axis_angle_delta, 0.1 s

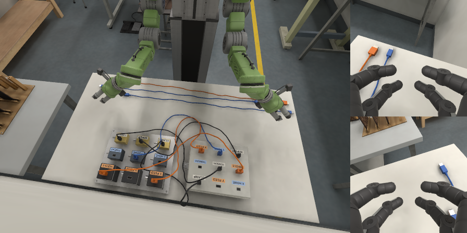R 456 -385 940, -5 -75 -66, -96 21 -18, 36, tips 18 -26 131, 18 26 131, -18 18 146, -18 -18 146. L 454 425 941, -3 74 -67, 96 20 18, 36, tips 18 26 130, 18 -26 131, -18 -18 146, -18 18 146. Base. Camera 865 35 1580, -46 -9 -89, -13 99 -3

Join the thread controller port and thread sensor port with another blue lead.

right position: -2.9 -0.4 -1.1; rotation: -0.60 0.59 0.54 9.3; gripper: 3.6; thumb: 0.0 0.0 0.0; index: 0.0 0.1 0.0; middle: 0.0 0.1 0.0; ring: 0.0 0.0 0.0
left position: -2.4 0.9 -1.3; rotation: 0.58 0.55 -0.59 9.3; gripper: 3.6; thumb: 0.0 0.0 0.0; index: 0.0 -0.1 0.0; middle: 0.0 -0.1 -0.1; ring: 0.0 0.0 0.0
base: 0.0 0.0 0.0
